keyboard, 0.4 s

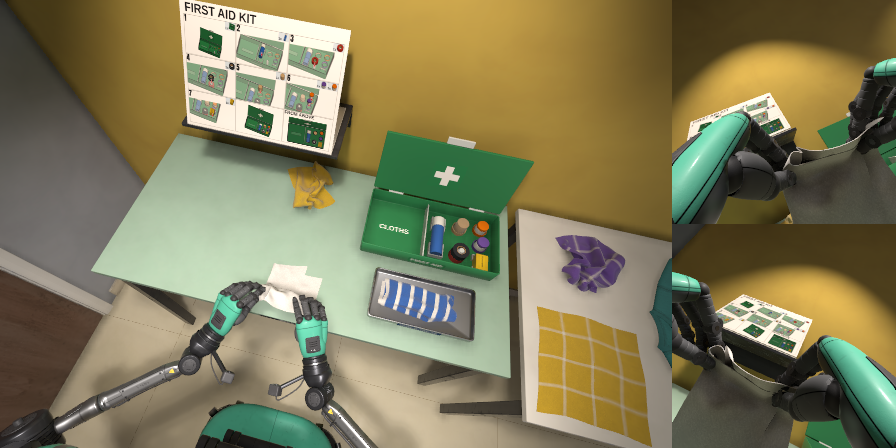R -53 859 241, -25 38 89, 2 -92 40, 0, tips 14 42 125, 23 51 126, 5 52 126, -13 47 121, -28 49 109. L -151 853 265, 62 38 68, -17 92 -36, 0, tips 13 -39 125, 17 -53 126, 4 -51 126, -12 -47 122, -28 -49 109. Base. Camera 1019, 5 87 48, 100 -5 0

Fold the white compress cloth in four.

R> d4 r41 w18 k3 j1 L> d5 r42 w18 k4 j1
